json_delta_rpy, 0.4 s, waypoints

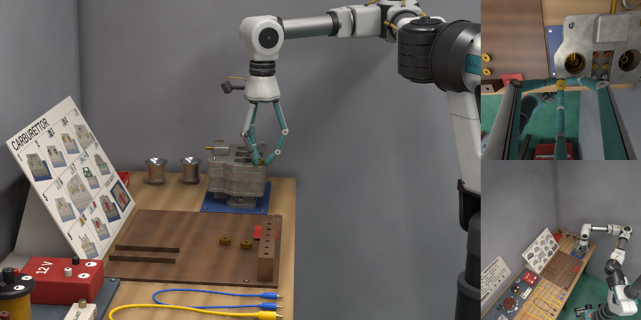R 175 -572 119, 0 0 -100, -92 -40 0, 18, tips 0 -15 198, 13 8 199, -13 7 199. Base. Camera 1109 966 644, -48 -83 -28, -87 49 2

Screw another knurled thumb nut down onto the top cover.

{"arm": {"position": {"x": 1.5, "y": -0.4, "z": 0.0}, "rotation": {"roll": 0.2, "pitch": -0.1, "yaw": -61.3}, "grip": 0.02, "thumb": {"thumb_x": 0.0, "thumb_y": 13.2, "thumb_z": -4.0}, "index": {"index_x": -19.0, "index_y": -11.9, "index_z": -8.0}, "middle": {"middle_x": 22.1, "middle_y": -10.6, "middle_z": -9.0}}, "base": {"forward": 0.1, "left": -0.1, "turn_left": 0.0}}
